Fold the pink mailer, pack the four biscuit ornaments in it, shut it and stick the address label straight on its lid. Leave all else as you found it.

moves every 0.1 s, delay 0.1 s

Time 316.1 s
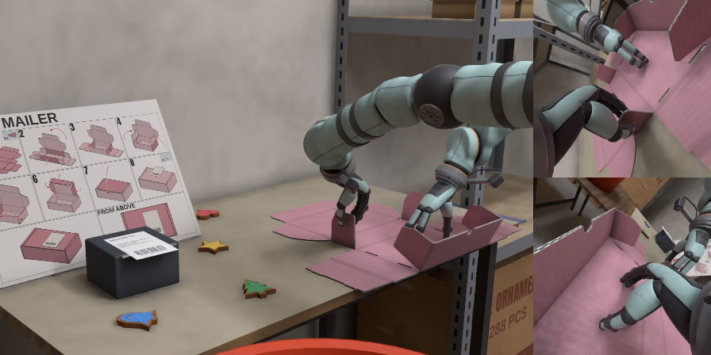C514 R582613580499600500415499448069t512498604i518580605m503580604e652520582 L540603576483597519425500433020t513476603i518444605m504441605e563532497

Lt500498501i500503501m500505500
Rt501500501m501502502 Li500501501
Ri499502500 Lt499501502i500501501m500504501
Lt499497500i500505500m500505500
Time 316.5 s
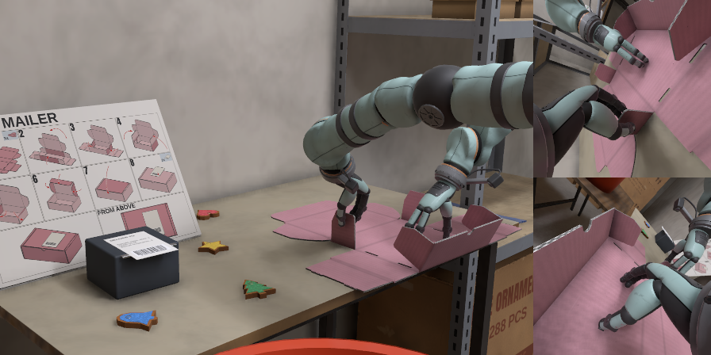C514 R582613580499600500415499448070t513497605i518581605m503579604e652520582 L540603576483597519425500433015t513474604i518447605m504445605e563532498

Ri499500500 Lt500495500m500505500
Rt501501500i500499500m501504502 Lt500495500i500505500m500505500
Rt500502500i500498500m500501501 Lt500496500i500505500m500505500
Rt500508501i500494501m500498501 Lt500495500i500505500m500505500
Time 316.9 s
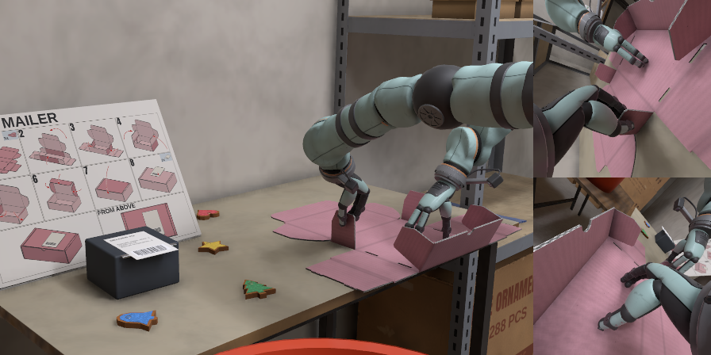C514 R582613580499600500415499448070t513497605i517581605m504579605e652520582 L540603576483597519425500433005t513470605i518453605m504451605e563532498

Rt500514501i500491501m500497501 Lt500495500i500505500m500505500
Rt500511501i500493501 Lt500498499i500502499m500501499
Rt500509501i500495501m500498501 Lt501490496i499507497m500502498
Rt500507501i500496501m500499501 Lt502482492i499512494m500504497
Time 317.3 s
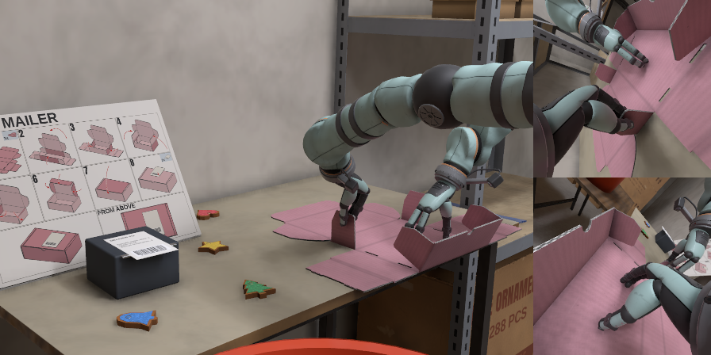C514 R582613580499600500415499448069t513498605i517580606m503579604e652520582 L540603576483597519425500433000t513468605i518455606m504455606e563531498

Rt500506501i500497500 Lt502479490i499514493m500506497
hold
Li498515493
hold
Rt500504501i501498501m500500501
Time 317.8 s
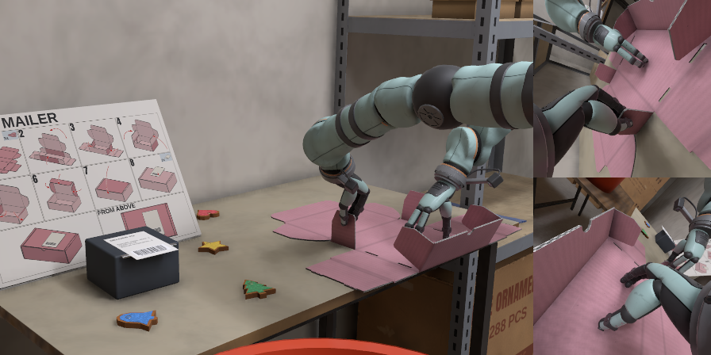C514 R582613580499600500415499448069t513497605i517580605m503579604e652520582 L539603576483597519425500433000t513466604i518456605m503455604e563532498

Rt500503500i501499500
Rt500502500
Rt500505501i500497501m500499501
Rt500504501i500498501m500500501 L501499499
Rt500503500 L504497496499500499500
Rt500504500 L508496492497500497500
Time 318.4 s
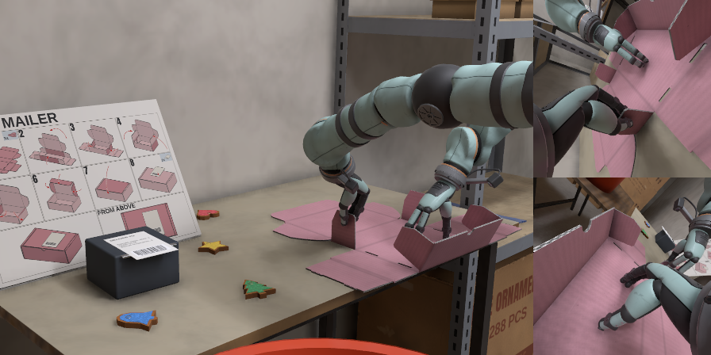C514 R582613580499600500415499448069t513498605i517580606m503579604e652520582 L540603576483597519425500433000t513466604i519456605m503456604e563531497

Rt500509501i500495500m500498501 L512496489496500496500
Rt500508501 L514498487495500496500e492489491
Rt500506501i500497500m500499501 L516501485494500495500e492494491
Rt500504501i500498500m499500501 L517504485493500494500t505479491e495497494
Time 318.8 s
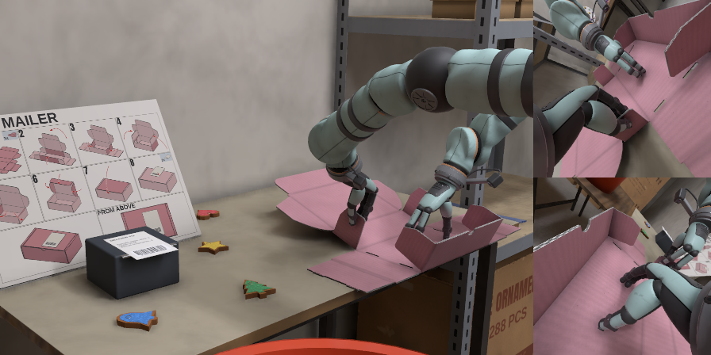C514 R582613580499600499415499447070t513497605i518580605m504579604e652520582 L544602571488598514426500433000t510466604i519457605m503456604e560525494

Ri500499500 L517509486493501494500e499500497
Rt500503500 L516513487494501494500
Rt500502500m499501501 L514517488493500494500t507479491i497515493m501504499
L512518490493500495500
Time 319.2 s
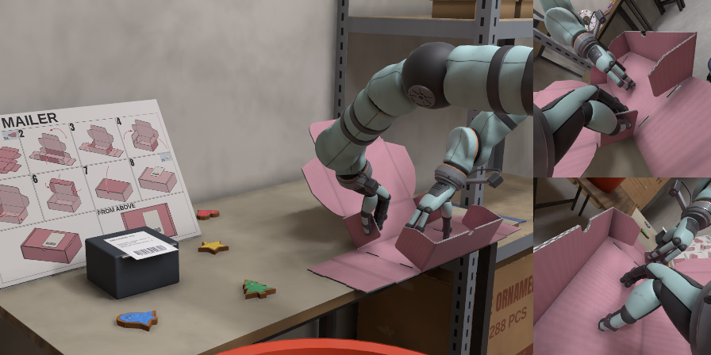C514 R582613580499600500415499447070t512497604i518580605m504579604e652520582 L551605565495600505426500433000t510466604i519456605m503456604e558524492

Ri500500501 L508513495496501496500
hold
L502503499
Lt506480491i499517492
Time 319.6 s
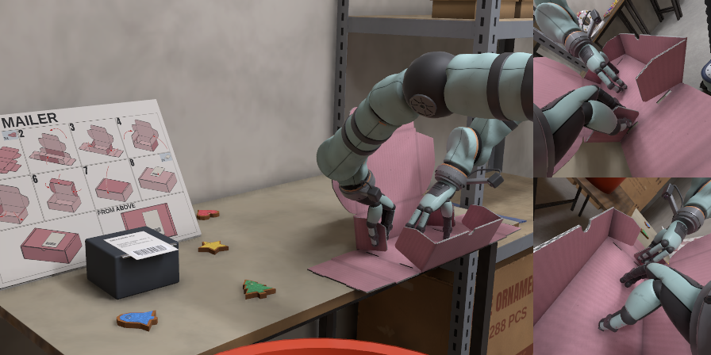C514 R582613580499600499415499447070t512497604i518580606m504580604e652520582 L553609563499600501426500433000t511466604i518455606m504456605e559527493

L502502499500499500500t506482492i499515493m500504498
L503504501501494501500t506485494i499513494m500503499
L503506503503488502500t506487495i500511495m500502499
Rt500501500i500500499 L503507504504485503500t506489496i502510496m500501500
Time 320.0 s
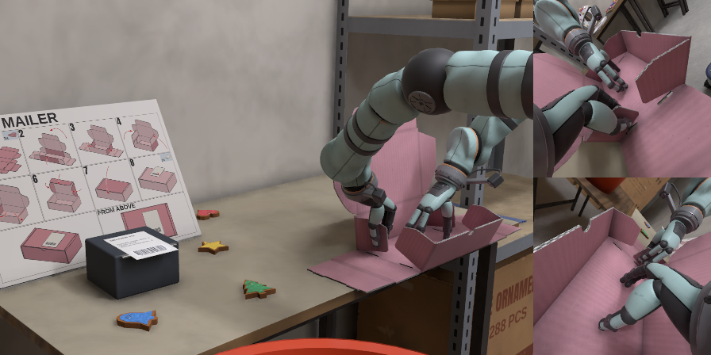C514 R582613580499600499415499447070t512498604i517580606m504580604e652520582 L554609563498600503430501428000t512466604i514456605m504456605e558526492

L502507504504484503500t504490497i502509497
L502506505504484501500t503491497
Rm500501501 L502505506503484500500t502492497
L502505507501484500500t501492497i500509496
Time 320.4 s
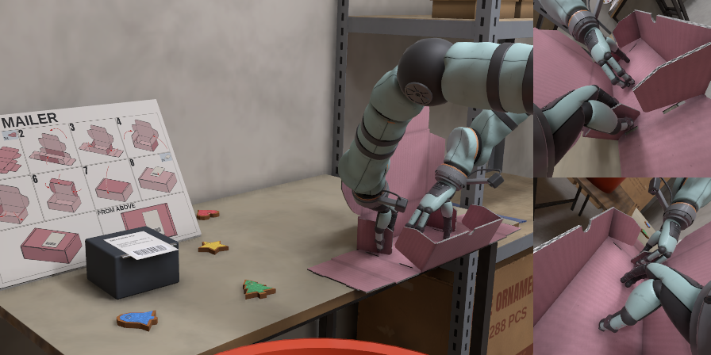C514 R582614580499600500415499447070t512497604i517580605m504580604e652520582 L555611565494599508449503414000t514466604i517455606m504455605e555522489

L502506507501484499500
L502507506501487499500t500493498i500508497
L501509505501490499500m500501499
L501513503500494500500
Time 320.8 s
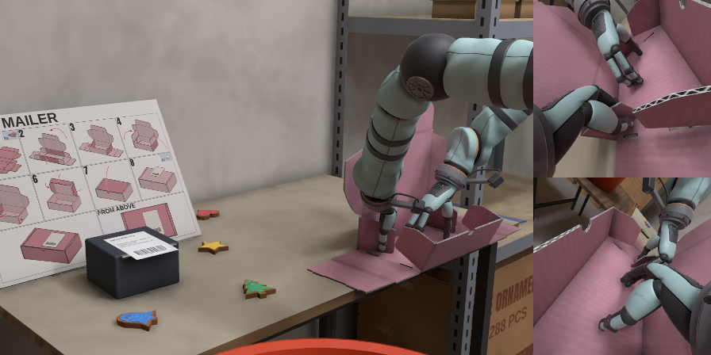C514 R582614580499600500415499447070t512497604i518580605m504580604e652520582 L556613568493599508469505405000t515467604i518456605m504455605e556521490

L500514501t499491497i499505498m500501499
L500515501
hold
hold
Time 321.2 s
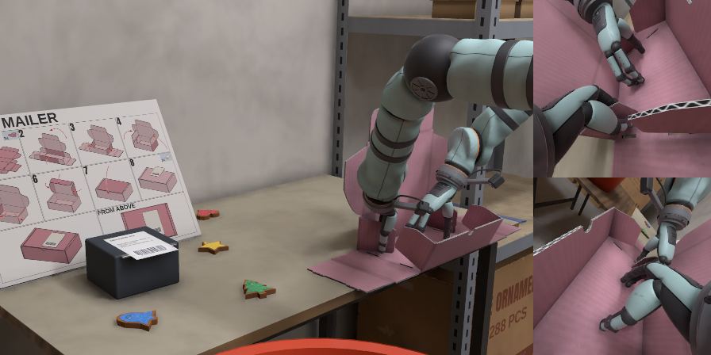C514 R582614579499600500415499448070t511498604i517581605m503580604e651521582 L556613568492599508472505404000t513467604i517456605m504455605e557521491

R503489501501498499500 Lt500490497i500507497m500502499
R506468502502497500500 Lt501483494i500511495m500505498
R509454505505494503500t501501500i500499500m500499500 Lt502479491i499514493m500506497
R515455507509490504500i500498500 L500515501
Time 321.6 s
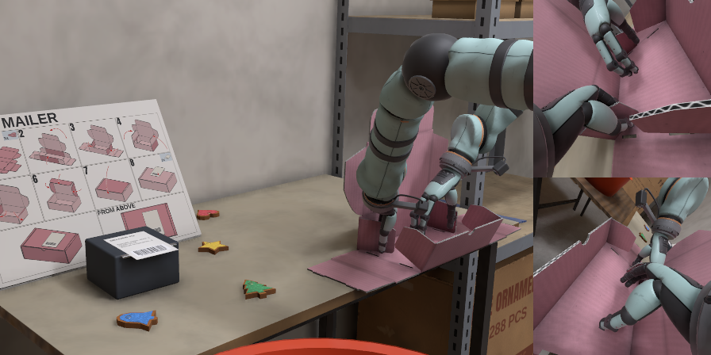C514 R584605580498600503417500445069t512498604i517580605m504581605e653514582 L556613568493599507472505404000t514467604i518457605m503456604e557521491

R526467513510488504500t501501500m500498500 Li497513494
R537481519510488504500
R542490523511488505500t500501500
R544496524510488505500
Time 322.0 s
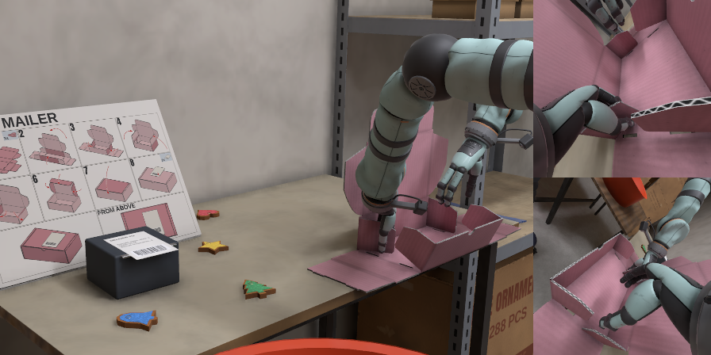C514 R597592586488598519427504432067t513499604i517578605m503579605e666499587 L556613568493599507473505404000t516467604i523458605m503457604e557521491

R545498524510488504500 Li494511495
R544500524511488504500
R544504523511488505500
R544509522510488505500
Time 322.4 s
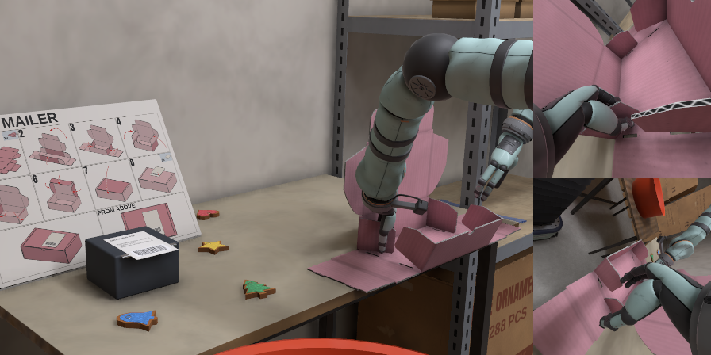C514 R614592595478593530439511422066t513500604i517578605m503579605e685496593 L556613568493599507473505404000t515467604i522457605m503457604e557521491

R542516520510488504500
R540522518511489504500
R539526517511489505500
R536526515510489504500
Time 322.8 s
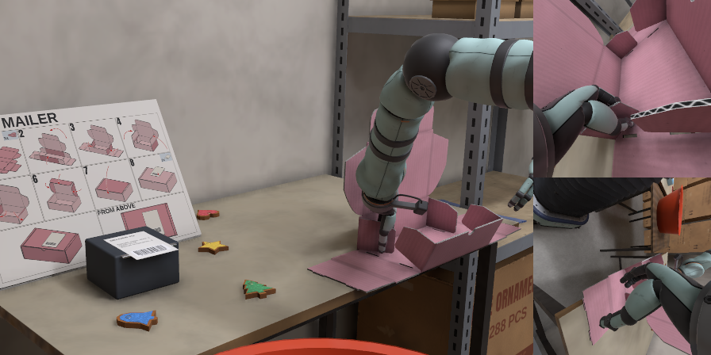C514 R635599605462583541454522414066t513500604i517578605m503579605e705502596 L556613568492599507472505404000t515467604i521457605m503457604e557521491

R522516510506493502500
hold
hold
hold
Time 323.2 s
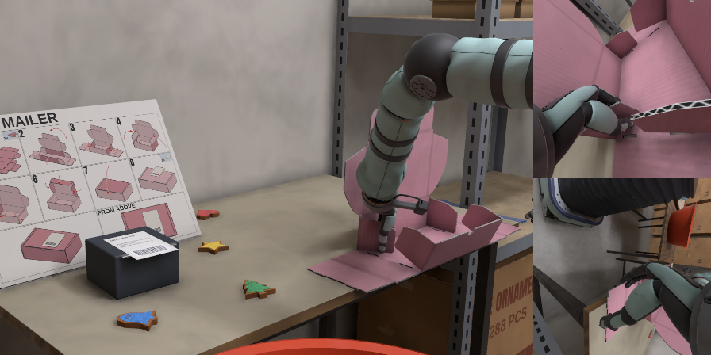C514 R643605608456579543461527412066t513500604i517578605m503579605e715509597 L556613568492599507472505404000t515467604i521457605m503457604e557521491

hold
hold
R498501502
R497502502
R497502502
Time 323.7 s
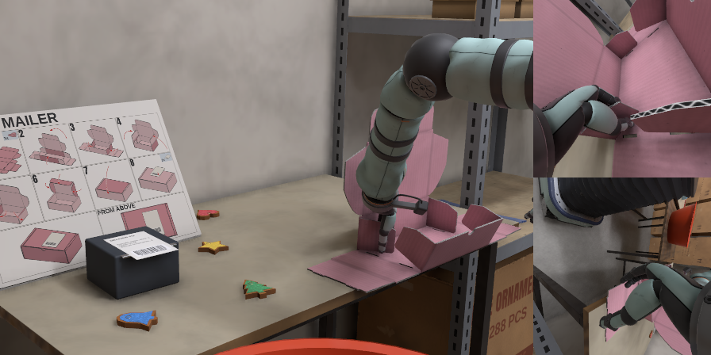C514 R643605608456579544461527412066t513500604i517578605m503579605e715509597 L556613568492599507472505404000t515467604i521457605m503457604e557521491

hold
hold
R498514501504499501500
R498527502508498502500
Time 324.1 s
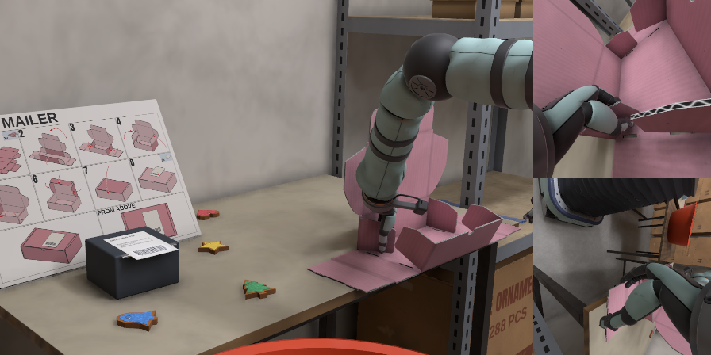C514 R642606609456578544461528412066t513500604i517578605m503579605e714510597 L556613568492599507472505404000t515467604i521457605m503457604e557521491

R498531502510497503500
R498529502509497503500
R495518506506499502500
R491506510
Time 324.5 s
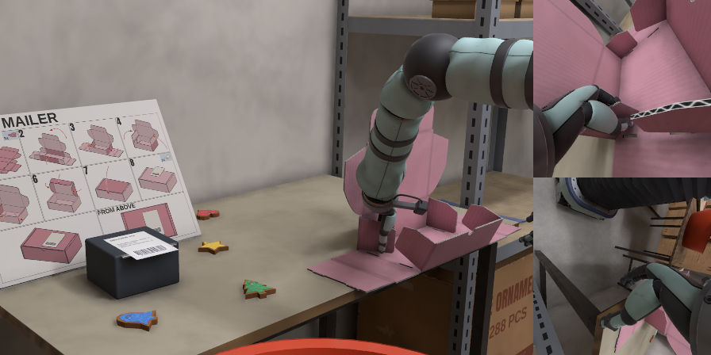C514 R641619610451570552463537415066t513500604i517578605m503579605e714520599 L556613568492599507472505404000t515467604i521457605m503457604e557521491

R488502511
R488499510
R493491507499499500500
R497483503498498501500
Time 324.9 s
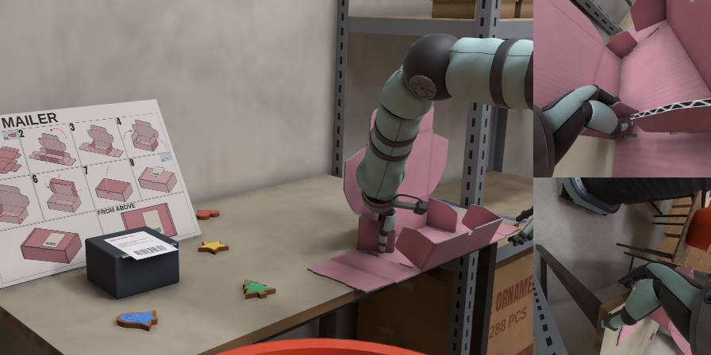C514 R637618614451569553463538415066t513500604i517578605m503579605e711523599 L556613568492599507472505404000t515467604i521457605m503457604e557521491

R498479501497498503500
R498478501497498503500
R496475501494497504500
R493472499490497507500
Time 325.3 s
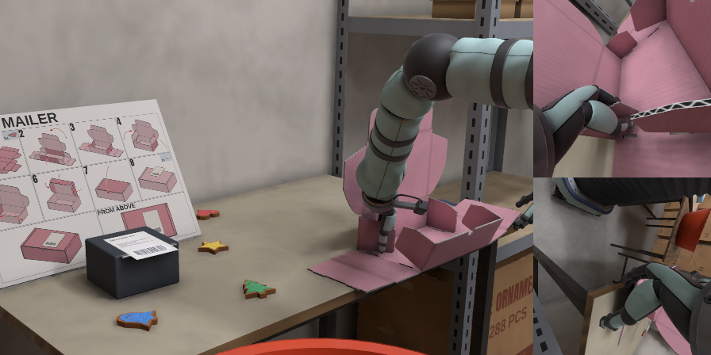C514 R636609614446569548464533413066t513500604i517578605m504579605e714519598 L556613568492599507472505404000t515467604i521457605m503457604e557521491

R491473496488498508500
R488475494486500509500
R486480494484502508500
R485484493483503506500m499499500
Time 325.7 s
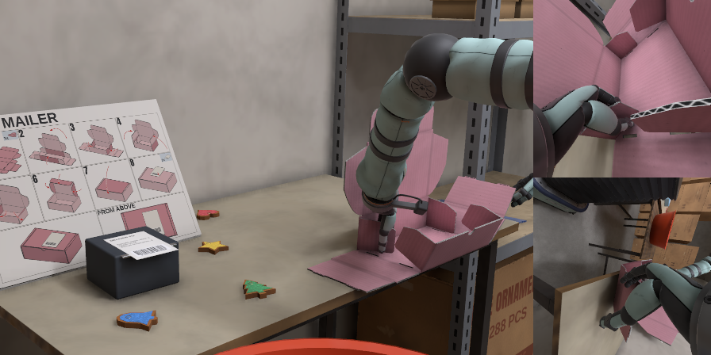C514 R632597611437570534463511408066t513500604i517578605m504579605e719518597 L556613568492599507472505404000t515467604i521457605m503457604e557521491

R485488493483505504500
R486491494483507502500
R487494495484508500500m499500500
R488495495485509498500
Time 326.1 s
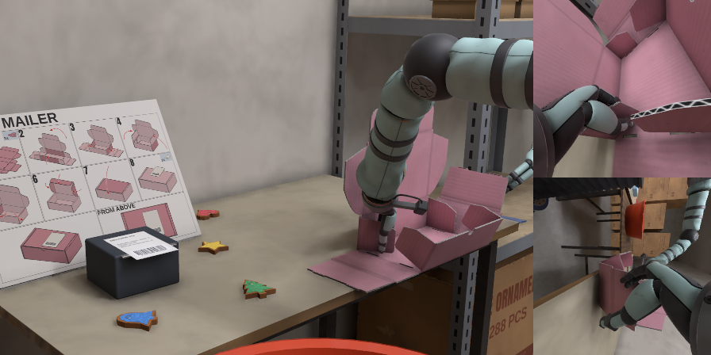C514 R627592607436574521455486412065t513500604i517578605m504578605e718520598 L556613568492599507472505404000t515467604i521457605m503457604e557521491

R488496495485510497500
R489496494486511496500m499501500
R490496494487512496500m499501501
R489497493488513496500m499504500
